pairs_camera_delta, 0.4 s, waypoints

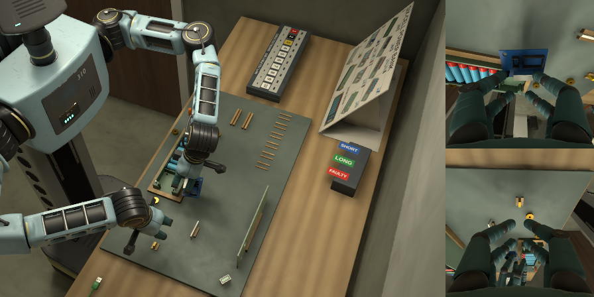R -174 199 1220, 11 34 94, -93 -29 21, 12, tips 19 -14 131, 19 14 131, -19 14 131, -19 -14 131. L -110 85 1324, -28 50 82, -21 80 -56, 39, tips 19 27 130, 19 -27 131, -19 -17 129, -19 17 128. Base. Camera 1199, 0 -60 -80

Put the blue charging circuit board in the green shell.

R: position x=+0 y=+0 z=+0 rotation rx=-0.1 ry=+0.0 rz=+0.0 grip=-1 thumb thumb_x=+0 thumb_y=+0 thumb_z=+0 index index_x=+0 index_y=+0 index_z=+0 middle middle_x=+0 middle_y=+0 middle_z=+0 ring ring_x=+0 ring_y=+0 ring_z=+0 | L: position x=-39 y=-5 z=+3 rotation rx=-0.5 ry=-31.0 rz=-40.4 grip=-15 thumb thumb_x=+0 thumb_y=-7 thumb_z=-1 index index_x=+0 index_y=+11 index_z=-2 middle middle_x=+0 middle_y=+0 middle_z=+1 ring ring_x=+0 ring_y=+0 ring_z=+1 | base forward=+0 left=+0 turn_left=+0.0
